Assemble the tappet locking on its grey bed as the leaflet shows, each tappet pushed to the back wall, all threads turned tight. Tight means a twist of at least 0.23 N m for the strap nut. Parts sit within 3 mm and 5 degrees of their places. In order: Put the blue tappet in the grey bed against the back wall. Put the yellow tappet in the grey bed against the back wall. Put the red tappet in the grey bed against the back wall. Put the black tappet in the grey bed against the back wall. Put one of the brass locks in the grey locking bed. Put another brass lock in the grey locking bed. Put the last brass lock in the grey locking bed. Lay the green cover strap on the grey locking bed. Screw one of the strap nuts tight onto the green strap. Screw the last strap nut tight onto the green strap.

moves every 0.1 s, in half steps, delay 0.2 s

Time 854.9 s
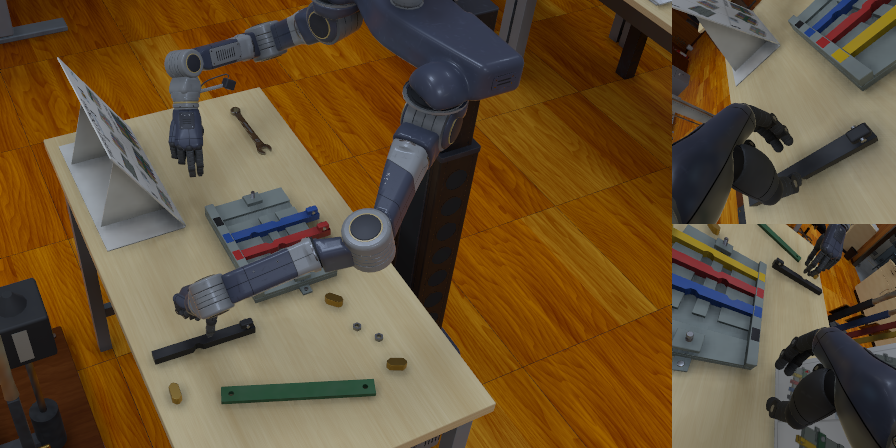C544 R427836644501600500511500401034t514522624i524571625m507571626r490540566l478539559e463803730 L444850535501600500544500410034t515478624i524429625m506429625r490460566l479461560e523778528

hold
L504512501500502500500
L506528501
L507540503
L504546501
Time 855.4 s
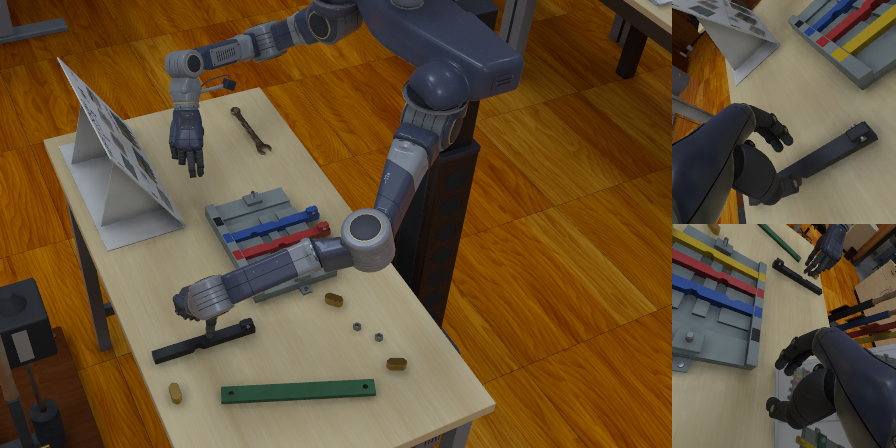C544 R427836643501600500511500401034t514522624i524571625m507571626r490540566l478539559e464803730 L444851535501600500543500410034t515478624i524429625m506429625r490460566l479461560e523779529

L504540501
L504526501
L502512502498500502500
hold
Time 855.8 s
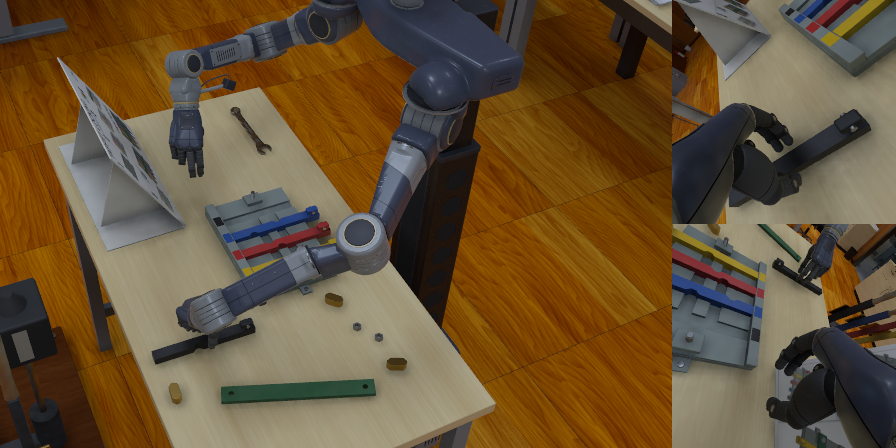C544 R427836643501600500511500401034t514522624i524571625m507571626r490540566l478539559e464803730 L445860535501600501543500410034t515478624i524429625m506429625r490460566l479461560e521784532

hold
hold
Lt500495500i500505500m500505500
hold
Li500506500m500506500
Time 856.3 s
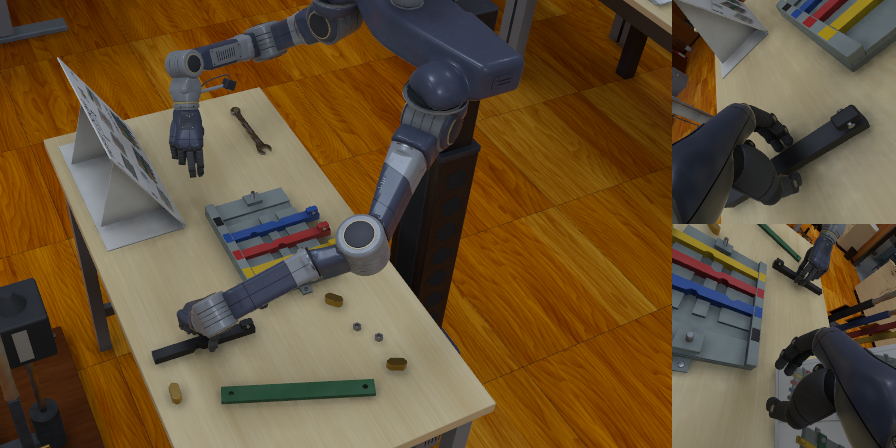C544 R427836643501600500511500401034t514522624i524571625m507571626r490540566l478539559e464803730 L445862535500600500543500410034t515478624i524429625m506429625r490460566l479461560e521785532

Lt500496500i500505500m500506500
Li500505500m500505500
Lt500497500i500501499m500500499
Lt501492498i499505498m500505497r500500499l500500499
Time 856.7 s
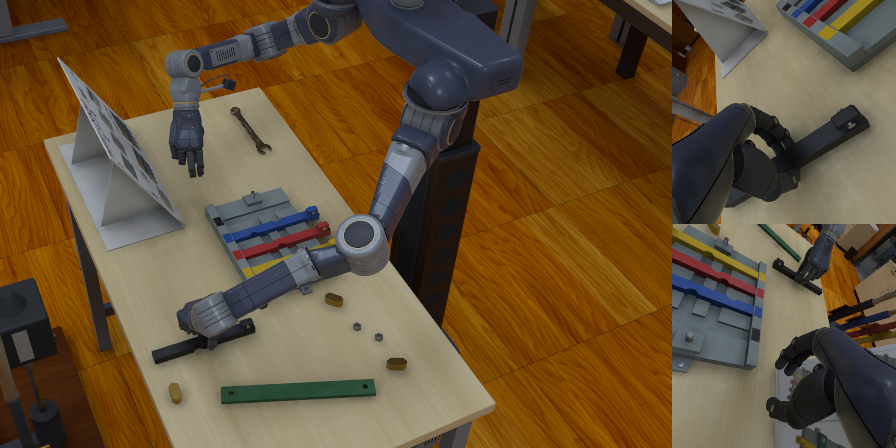C544 R427836643501600500511500401034t514522624i524571625m507571626r490540566l478539559e464803730 L445862535500600500543500410023t515473624i524435626m506435626r490460566l479461560e521785532

Lt502482494i498509497m500510496r500500497l500500497
Lt503475491i498514496m499514495l501500497
Lr500500497
L502496502t502476491i498514495m499514494r500500497l501499497e494494499
L502492500e493490497
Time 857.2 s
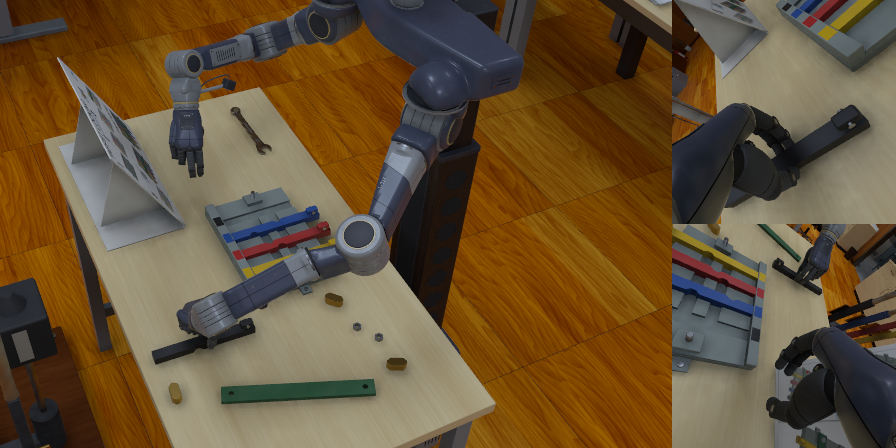C544 R427836643501600500511500401034t514522624i524571625m507571626r490540566l478539559e464803730 L445862535500600500543500410019t515470624i524436625m506436625r490460564l479461557e521785532

L502480500t503475491i498513496r500500497l500500498
L502466502r500500497l500500498
R504498501 L505450513
L511434532r500499498l500499498
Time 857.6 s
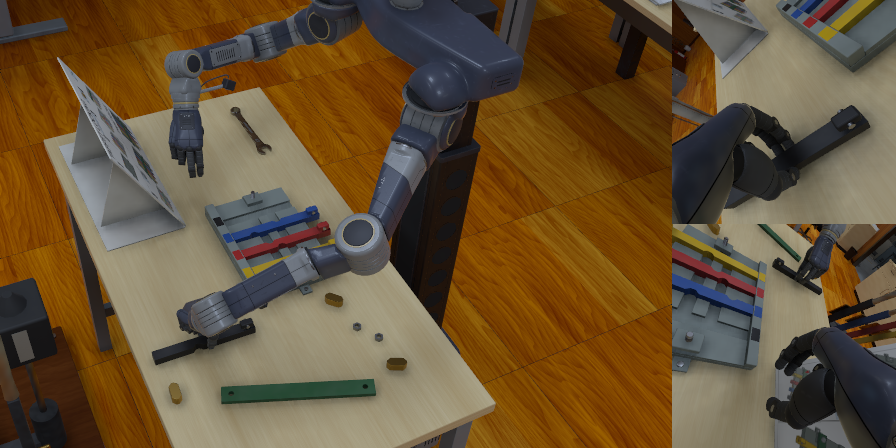C544 R427836643501600500511500401034t514522624i524571625m507571626r490540566l478539559e463803730 L445861535500600500543500410018t515471624i523437625m506437625r490460560l479460555e521784531

L517434556e529470475
L522450579e534478480
L527468594t502475490r499499499l500499499e529486485
L529482600502498500500e520488489
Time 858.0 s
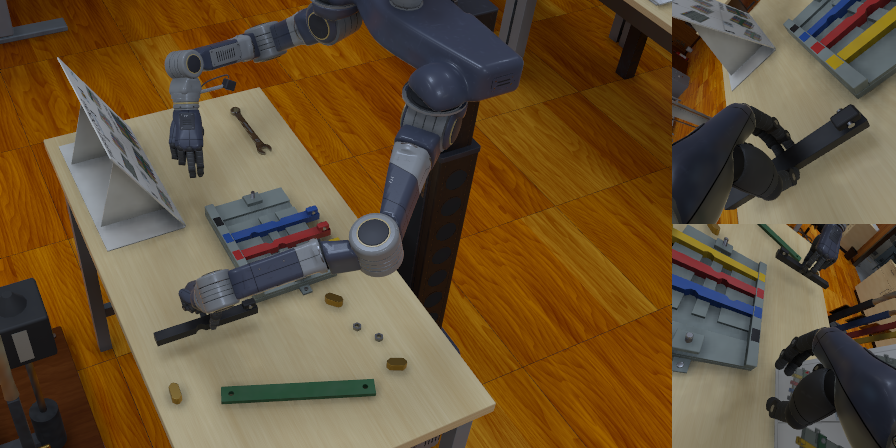C544 R427836643501600500511500401034t514522624i524571625m507571626r490540566l478539559e464803730 L446850541500600500543500410018t515471624i523437625m506437625r490459558l479459552e528778526

L529490600e509490494
L529492600m500513495r500499499e503492497
L529494600e494496501
L531494600e486494503
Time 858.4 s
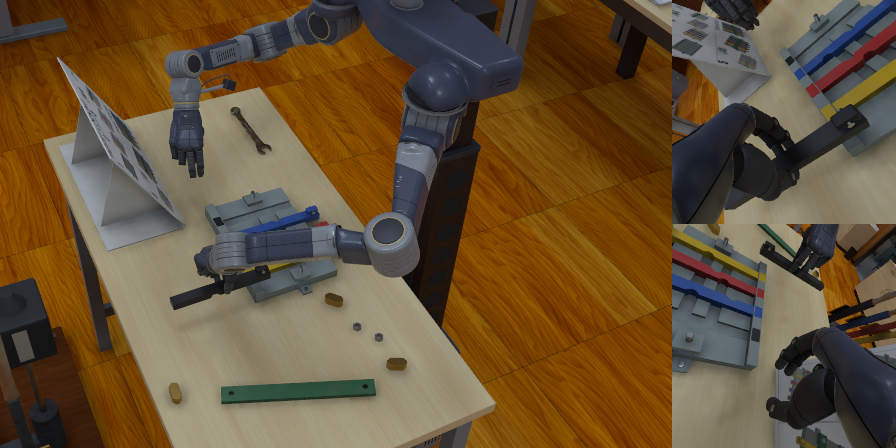C544 R427836643501600500511500401034t514522624i524571625m507571626r490540566l478539559e463803730 L452846563501600500544500410018t515470624i523437625m506437625r490459557l478458552e533775524

L531494600500498500500e480484502
L529494600e469482507
L529494600e461484511
L529494600e451482517
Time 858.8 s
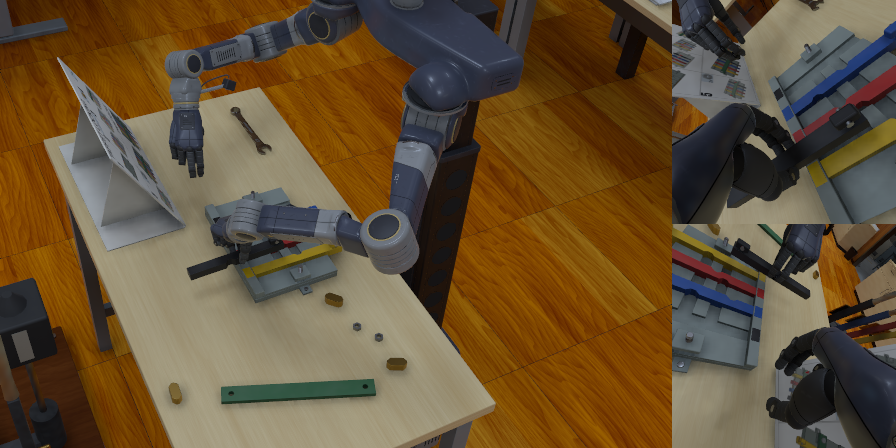C544 R427836643501600500511500401034t514522624i524571625m507571626r490540566l478539559e463803730 L458846585501600500544499410018t515470624i524437626m506437626r490458556l478458551e531773524

L529494600500498502500e444480523
L529494600e439478528
L530498598e435488537
L530502596502498500500e438504543
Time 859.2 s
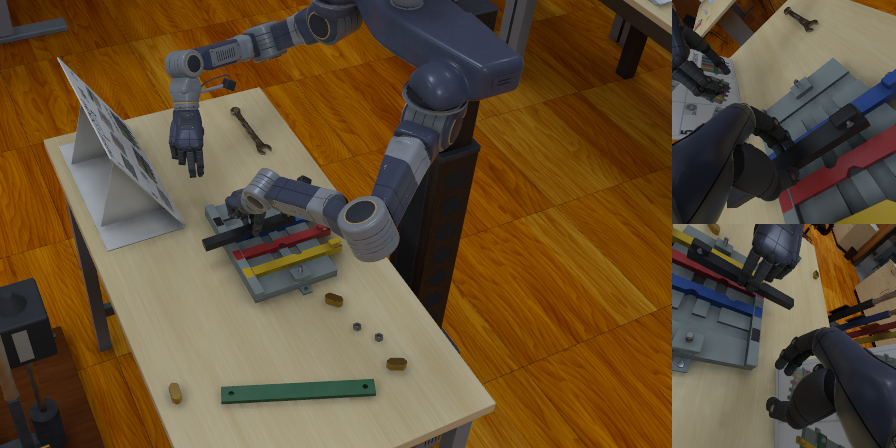C544 R427836643501600500511500401034t514522624i524571625m507571626r490540566l478539559e463803730 L464846607500600499545499411018t515470624i524437626m506437626r490458556l478458551e521769527

L528508586e447520545
L522514569e462534539
L517518547e478536530
R504498499 L510520526e490530519
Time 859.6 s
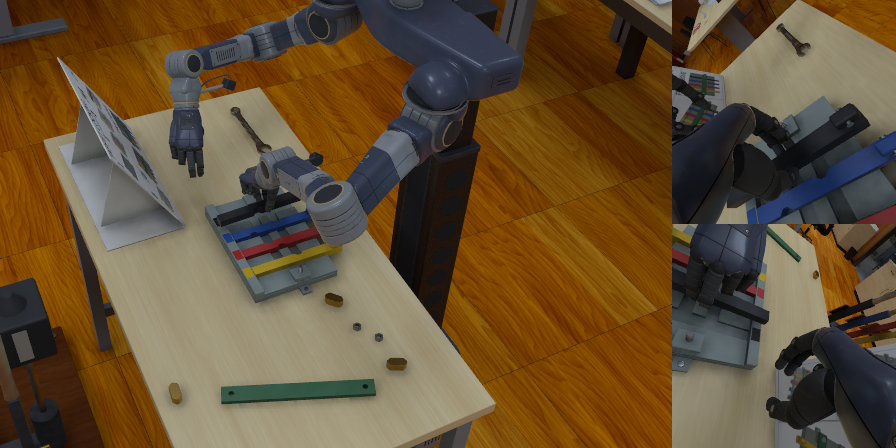C544 R427836643501600500511500401034t514522624i524571625m507571626r490540566l478539559e463803730 L469848628500600500545500411018t515470624i524437626m506437626r490458556l478458551e507769536

L506516509e496518511
L504504501e499506504
Le500498500
hold
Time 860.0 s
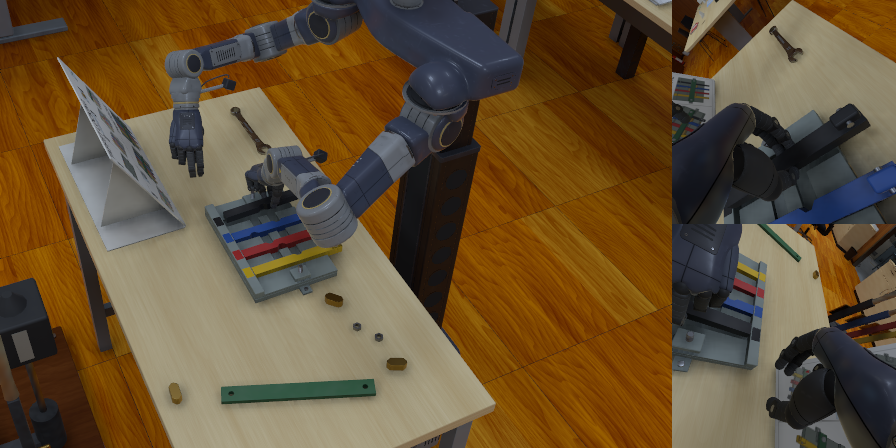C544 R427836644501600500511500401034t514522624i524571625m507571626r490540566l478539559e463803730 L471853635501600500546500411018t515470624i524437626m506437626r490458556l478458551e504776541

hold
L503502497503498503500
L503510495506498507500
L503508497
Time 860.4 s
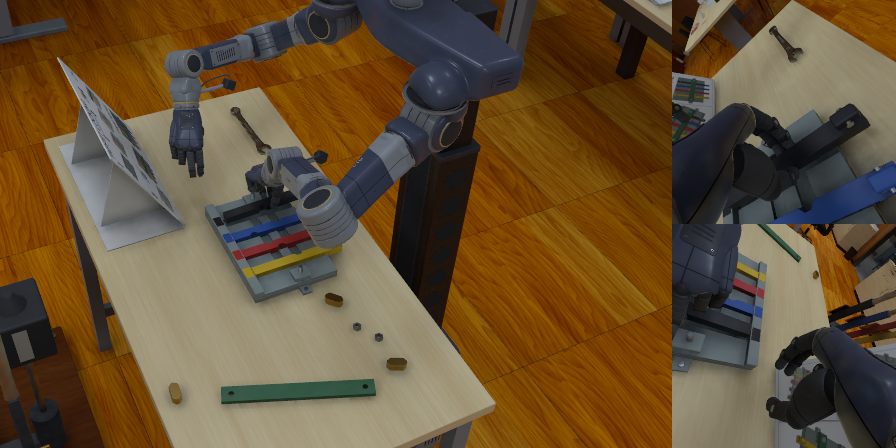C544 R427836644501600500511500401034t514522624i524571625m507571626r490540566l478539559e463803730 L471853635500600500546500411018t515470624i524437626m506437626r490458556l478458551e504776541

L502504500501500504500
L502502500t502476491m499514493r500499499
L502500500
L502498498
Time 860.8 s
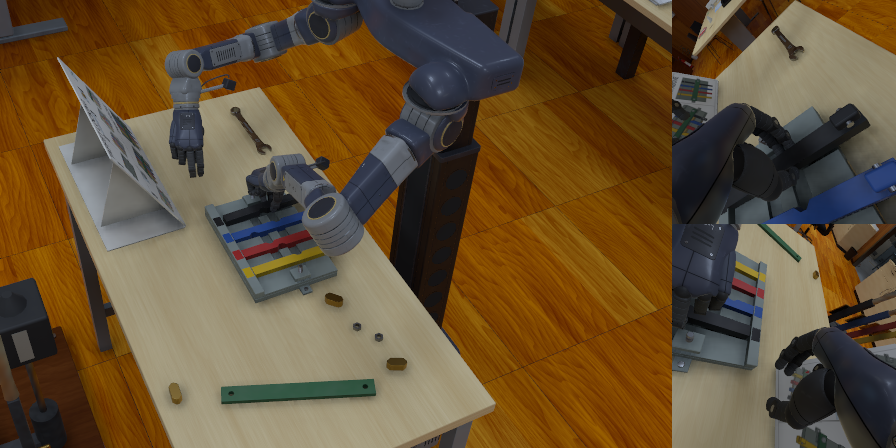C544 R427836643501600500511500401034t514522624i524571625m507571626r490540566l478539559e463803730 L471856635497600503546504412018t515470624i524437626m506437626r490458556l478458551e507780540

L500496498
L497496497
L497496497
L500498498
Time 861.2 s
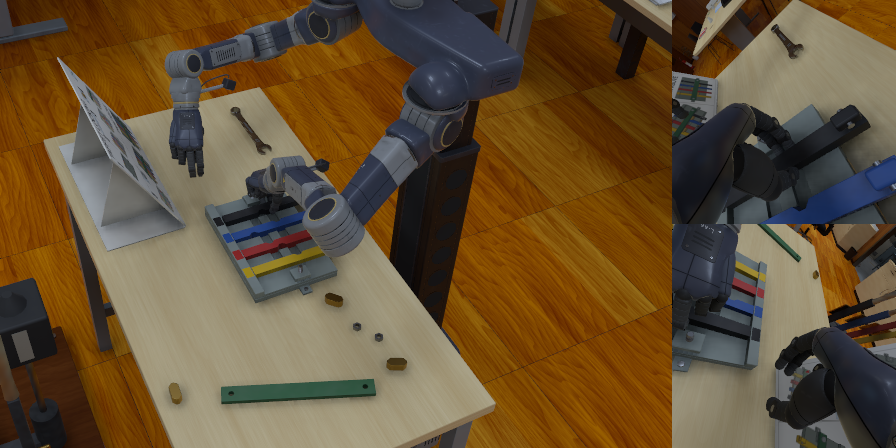C544 R427836644501600500511500401034t514522624i524571625m507571626r490540566l478539559e463803730 L471857634497600503546504412018t515470624i524437626m506437626r490457556l478458551e507781540

hold
hold
L500502498t501481494i499510497m500510495
Lt500494498i500503499m500504498
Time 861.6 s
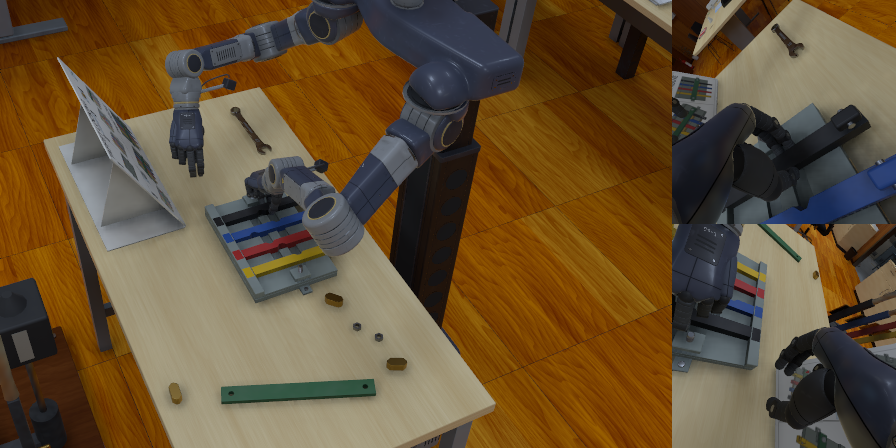C544 R427836644501600500511500401034t514522624i524571625m507571626r490540566l478539559e463803730 L470857634497600503546504412018t515471624i524437626m506437626r490457556l478458551e507780540

Lt500501500i500499500m500499500
Lt500501500i499497500m500497501
L502500498498500500500t500502500i499496500m500496501
Lt500503500i500495500m499494501
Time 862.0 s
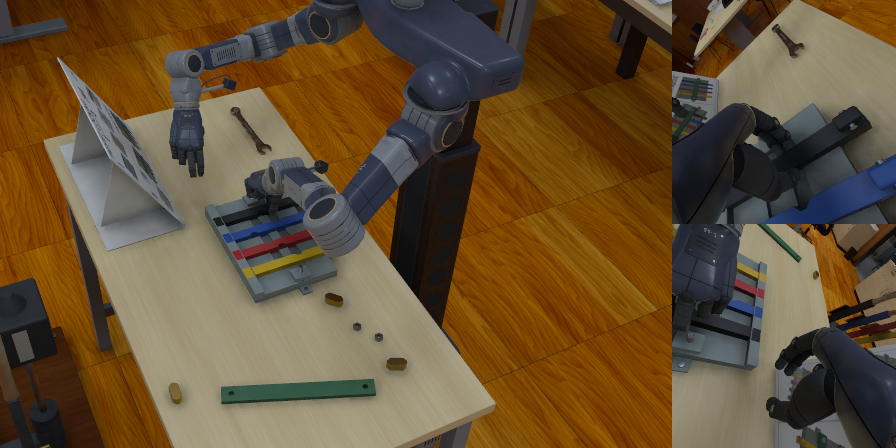C544 R427836643501600500511500401034t514522624i524571625m507571626r490540566l478539559e463803730 L470857634496600503546505412020t515473624i524437626m506438625r490457556l478458551e507781540

Lt500506500i500494500m500490500r500502504l500501501
Lt500503500m500489500l501502505
Lm500489500r500502507l500501504
Lm500490501l500501503
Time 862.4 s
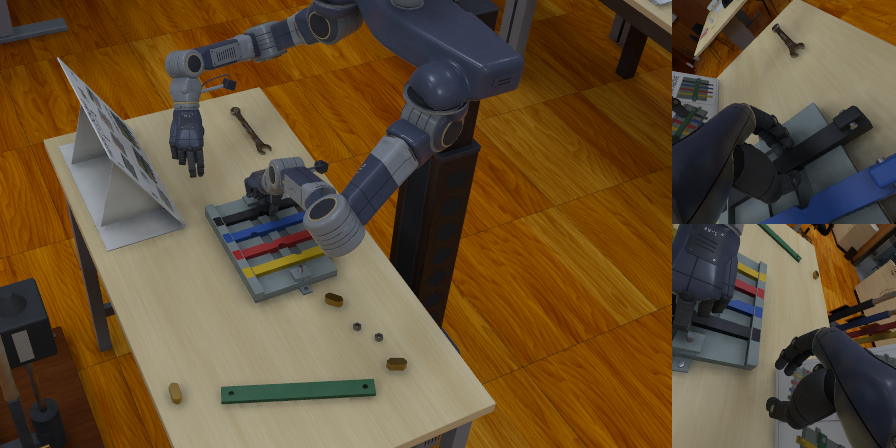C544 R427836643501600500511500401034t514522624i524571625m507571626r490540566l478539559e463803730 L470857634496600503546504412028t515476624i524431626m506435625r490458556l478459551e507781539

L502500502m500490502r500500504l500500502
L502492502m501490503r500500502
L502480500r500500502l500500502
L498468492500496500500m501493502r500500502e498470490
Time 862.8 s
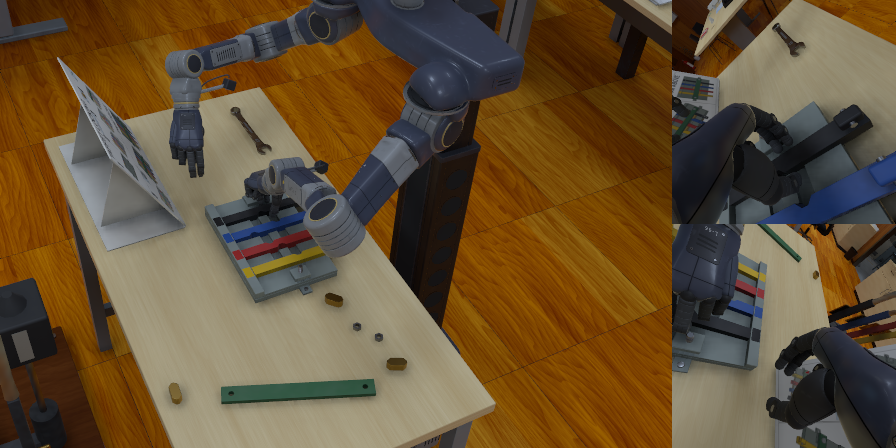C544 R427836643501600500511500401034t514522624i524571625m507571626r490540566l478539559e463803730 L470857633496600503547504412033t515478624i523429626m506430623r490460563l478460556e507780539

L495462477500492500500m500501500l500500502e508466482
L491462451500484500500m500506499l501500501e528468469
L484468428500478500500l501500501e544468459
L478480413500472498500m500504500
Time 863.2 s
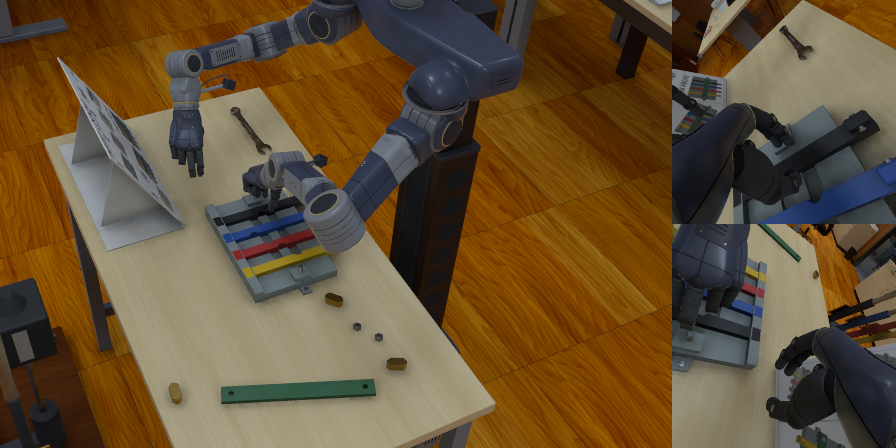C544 R427836644501600500511500401034t514522624i524571625m507571626r490540566l478539559e463803730 L469851631496600503549505413037t515478624i523429626m507422626r490460566l478460558e508775537

L475490405500470498500l500501501
L472498404500468498500
L472500404500468498500
L474500403498470498500e546482477
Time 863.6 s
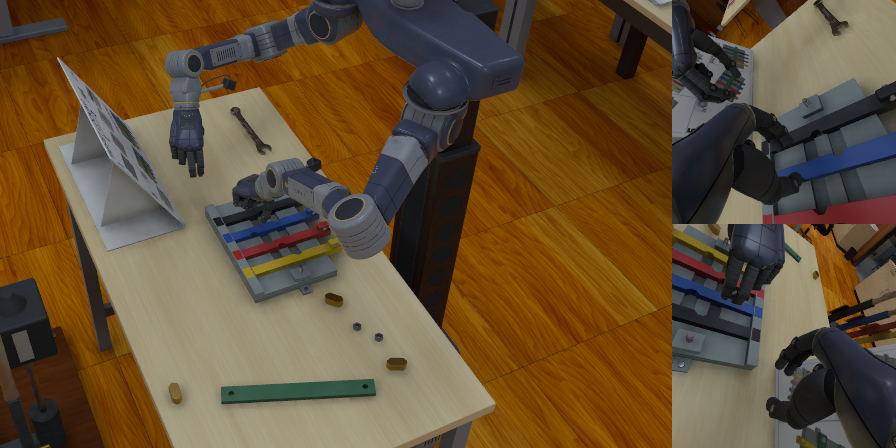C544 R427836643501600500511500401034t514522624i524571625m507571626r490540566l478539559e463803730 L464846613496600502566504425034t515478624i523429626m507428626r490460566l479461559e520770528

L474500403498470498500e537480483
L474498403500468498500e534480486
L472498404500468500500e532486489
L472500404500468500500
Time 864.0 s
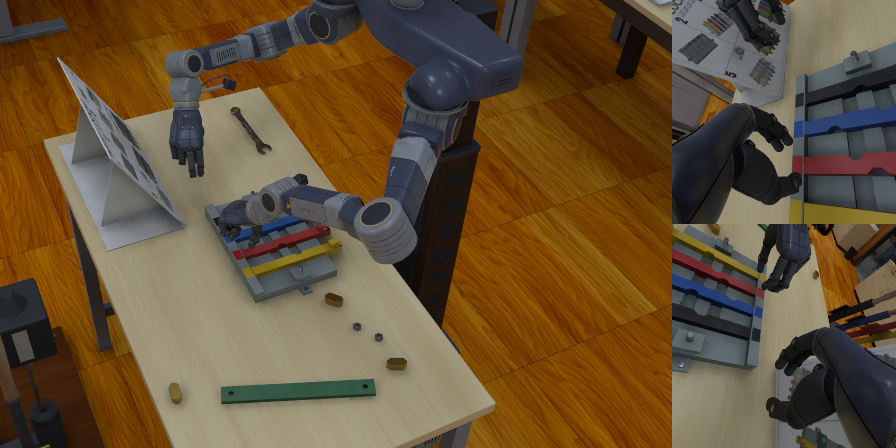C544 R427836643501600500511500401034t514522624i524571625m507571626r490540566l478539559e463803730 L458846591497600501582502443034t515478624i523429626m507428626r490460566l478461560e530766523

L474500403500470498500
L474498403500470498500
L472498404500468498500e510498498
L472500404500468498500e502498500
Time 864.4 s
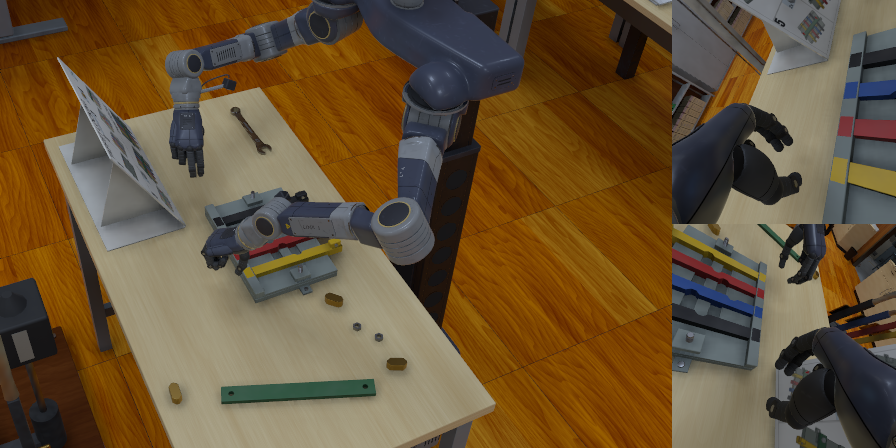C544 R427836643501600500511500401034t514522624i524571625m507571626r490540566l478539559e464803730 L451846569498600500593502464034t515478624i523429626m507428626r490460566l478461560e537764521

L473498406500468500500e498500500
L475498405500468500500e498502500
L474498403500470500500e492504502
L472498404498470500500
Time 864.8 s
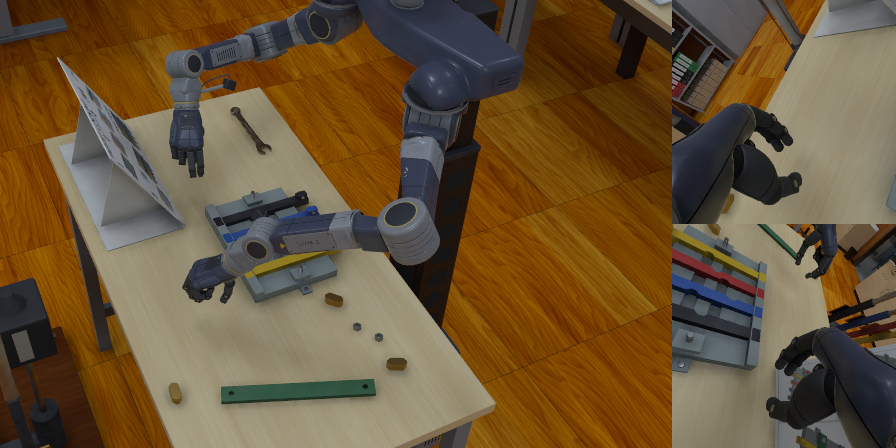C544 R427836643501600500511500401034t514522624i524571625m507571626r490540566l478539559e464803730 L445846548500600501599500488034t515478624i523429626m507428626r490460566l478461560e539764520

L473498406498468500500
L473500406500468500500
L475502405500470500500e469510509
L477504415498472500500e470510511
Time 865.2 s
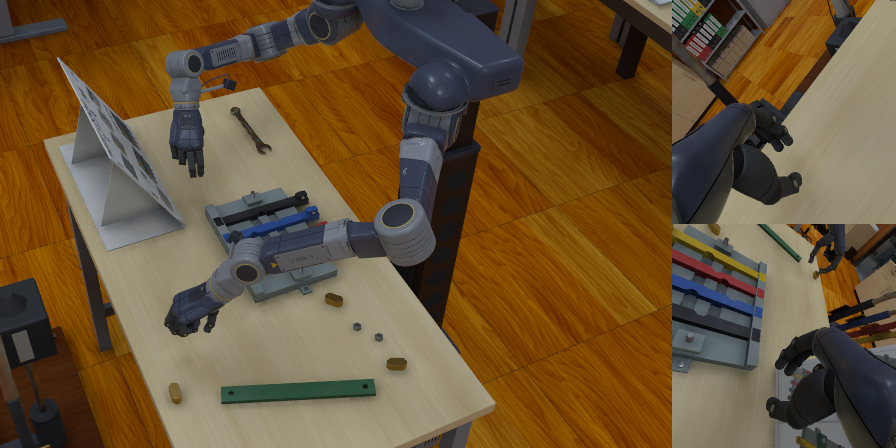C544 R427836643501600500511500401034t514522624i524571625m507571626r490540566l478539559e463803730 L439846526500600501599500512034t515478624i523429626m507428626r490460566l478461560e537765521

L479506425498474500500e470516513
L486514448498482500500e474518512
L493516469498490500500
L497510486
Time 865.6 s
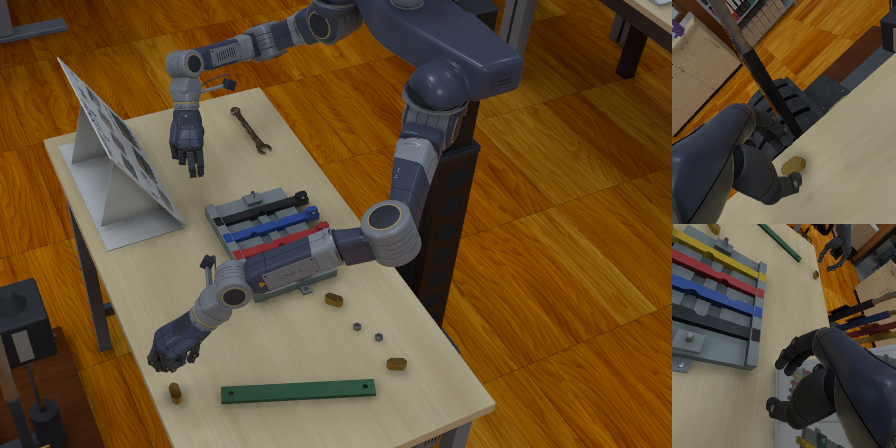C544 R427836643501600500511500401034t514522624i524571625m507571626r490540566l478539559e464803730 L433847506500600501594499533034t515478624i523429626m507428626r490460566l478461560e531768523

hold
hold
hold
L502512502i500501500m500501500
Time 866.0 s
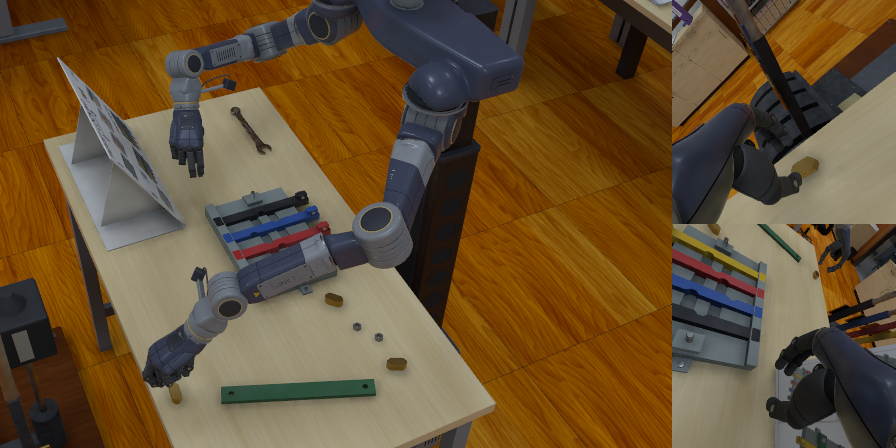C544 R427836643501600500511500401034t514522624i524571625m507571626r490540566l478539559e463803730 L432850502500600501593500538034t515478624i523429626m507428626r490460566l478461560e528770524

L502526502500498500500
L502538502
L502544500
L502538502
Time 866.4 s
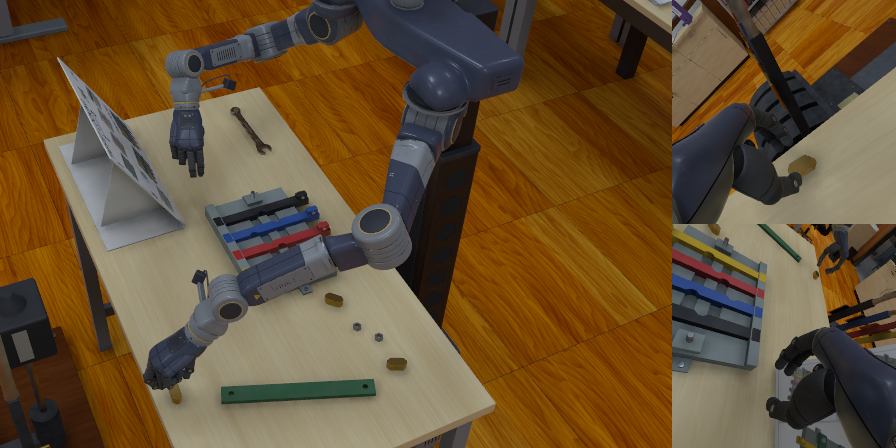C544 R427836643501600500511500401034t514522624i524571625m507571626r490540566l478539559e463803730 L432853502500600501592500538033t515478624i523429626m507429626r490460566l478461560e528772525

L502524502498500500500
L502510502
hold
L502498502
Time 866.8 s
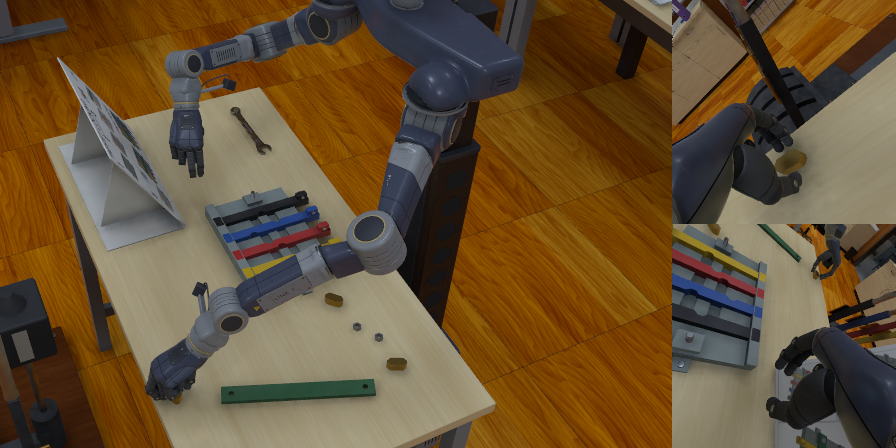C544 R427836643501600500511500401034t514522624i524571625m507571626r490540566l478539559e463803730 L432861502500600500592500538033t515478624i523430626m507429626r490460566l478461560e526778527

hold
Lt500497500i500505500m500505500
Lt500496500m500506500
Li500506500m500506500
Lt500496501i500506500m500506500
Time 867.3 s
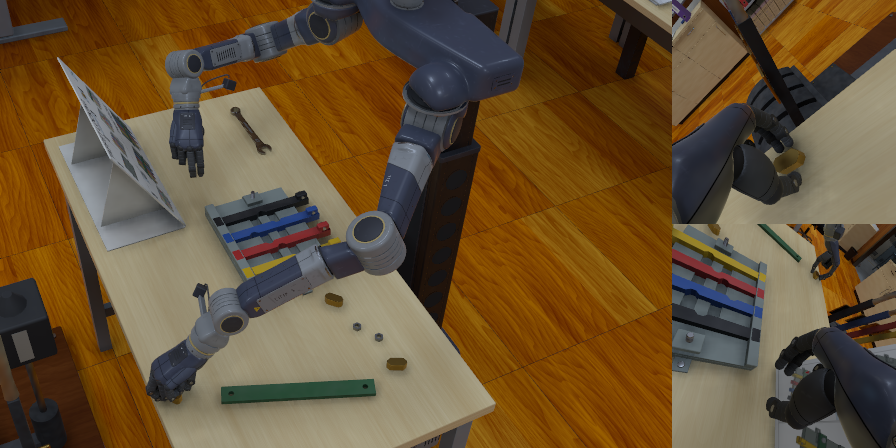C544 R427836643501600500511500401034t514522624i524571625m507571626r490540566l478539559e463803730 L432862502500600500592500538029t515476624i523432626m507432626r490460566l478461560e526778527

Lt500496501i500506500m500506500
Lt500496500i500506500m500506500
Lt500494499i500506499
Lt500493498i500503499m499503498
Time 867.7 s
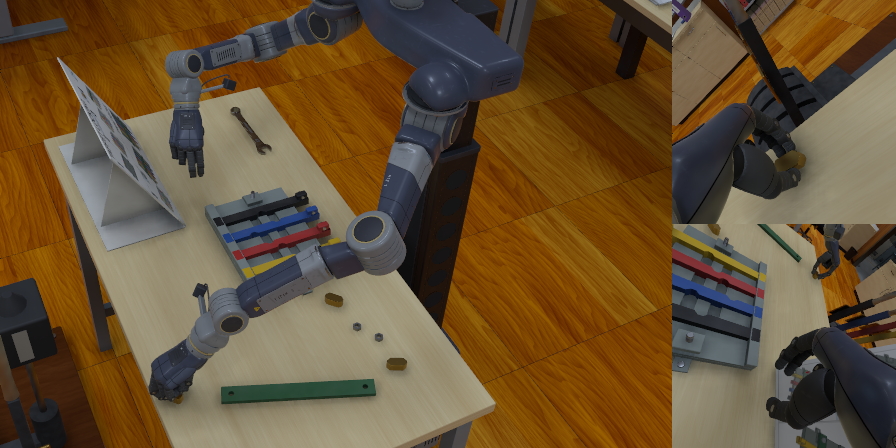C544 R427836643501600500511500401034t514522624i524571625m507571626r490540566l478539559e463803730 L432861502500600500592500538018t515472625i523439626m507439626r490460566l478461560e526778527

Lt501484495i499506497m499506496r500500497l501499498
Lt502477492i498509496m499510495
Lt502477492i498510496r500500497l501500497
L502488502i498511496m499511495r500500497l501500497e496490499
